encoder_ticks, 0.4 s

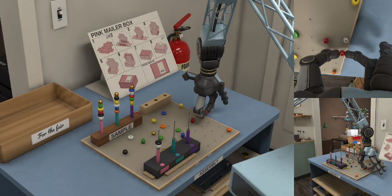R joints -3 50 -14 102 17 29 41, 729 -106 38, 3 -5 -100, 47 -88 6, 13, tips 0 -21 158, 30 111 167, 0 15 160, -30 111 167. Torso joints 617. Camera -453 796 919, 77 -42 -49, -47 -88 1
2014,2613,1884,3206,2242,2375,2511,13,0,-21,158,30,111,167,0,15,160,-30,111,167,617

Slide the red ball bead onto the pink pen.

1990,2527,1911,3276,2189,2379,2431,0,0,-19,157,30,111,167,0,11,159,-30,112,167,617
